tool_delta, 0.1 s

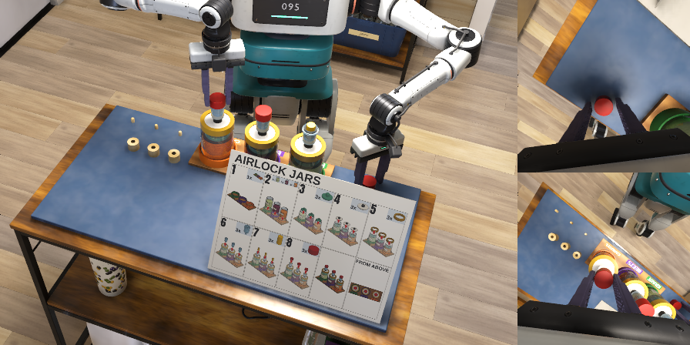R -63 1091 1278, 0 100 0, 98 0 18, 42. L 345 1284 1184, 0 100 1, -90 0 -43, 57. Base. Camera 1318, 3 73 68, 100 -4 0

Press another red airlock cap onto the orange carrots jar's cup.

R500500501500500500510 L500500503500500500500 B500500500
